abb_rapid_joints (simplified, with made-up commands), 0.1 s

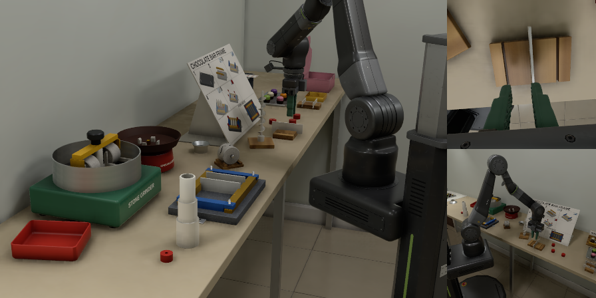R joints 6 32 97 0 51 -39, 490 -106 88, 0 1 -100, 55 -84 -1, 22. Torso joints 408. Base. Camera -958 1314 639, 75 -58 -32, -61 -79 1
MoveAbsJ [5.6,32.5,96.5,0.4,51.0,-39.0], v10, fine, tool0;
g_MoveTo 22.0;
Set_torso [407.6];
Set_base [0.0,0.0,0.0];

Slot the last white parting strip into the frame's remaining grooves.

MoveAbsJ [6.7,34.3,94.1,0.2,51.2,-39.8], v150, fine, tool0;
